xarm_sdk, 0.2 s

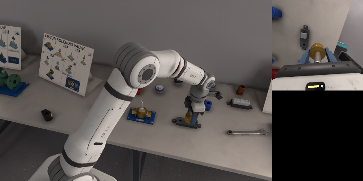R 542 -292 146, -1 1 -100, -91 -42 0, 53. Base. Camera -113 -298 849, 68 30 -67, 41 -91 1
arm.set_servo_cartesian([542.3, -291.5, 146.5, 179.8, 0.5, -65.1])
arm.set_gripper_position(409)
base.move(0.0, 0.0, 0.0)

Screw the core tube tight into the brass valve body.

arm.set_servo_cartesian([547.4, -233.7, 157.2, 179.7, 0.5, -60.9])
arm.set_gripper_position(332)
base.move(0.2, 0.0, 0.0)
